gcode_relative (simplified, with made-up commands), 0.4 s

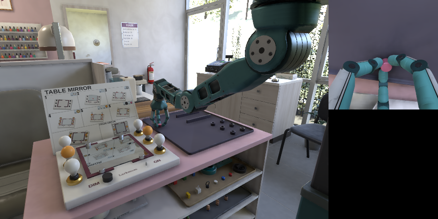R 699 -30 22, 0 0 -100, -94 33 0, 15, tips 0 -10 151, 16 9 152, -16 9 152. Base. Camera -174 456 427, 82 -49 -30, -52 -86 -2

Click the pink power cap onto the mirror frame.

G91 G1 X0.3 Y0.0 Z14.0 A0.0 B0.0 C0.0 S0.0
M100 (thumb) 0.0 -1.2 0.8
M100 (middle) -0.4 -0.4 1.3
